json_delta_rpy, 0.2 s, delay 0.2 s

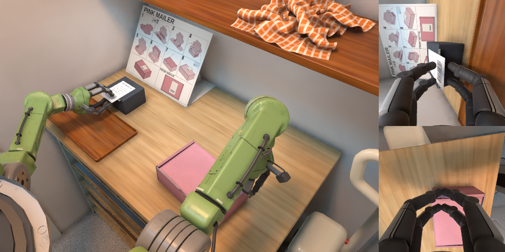R 561 -151 924, 0 -1 -100, -100 9 0, 0, tips 18 -6 146, 18 6 146, -18 5 146, -18 -8 146. L 553 479 877, 90 1 -43, -43 -1 -90, 22, tips 18 19 147, 18 -19 147, -18 -19 146, -18 19 147. Base. Camera 147 -325 1580, 51 48 -71, 68 -73 0

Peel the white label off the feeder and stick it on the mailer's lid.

{"left": {"grip": 0.05, "thumb": {"thumb_x": 0.0, "thumb_y": -3.2, "thumb_z": 0.0}, "index": {"index_x": 0.0, "index_y": 3.8, "index_z": 0.0}, "middle": {"middle_x": 0.0, "middle_y": 2.1, "middle_z": 0.0}, "ring": {"ring_x": 0.0, "ring_y": -2.8, "ring_z": 0.0}}}
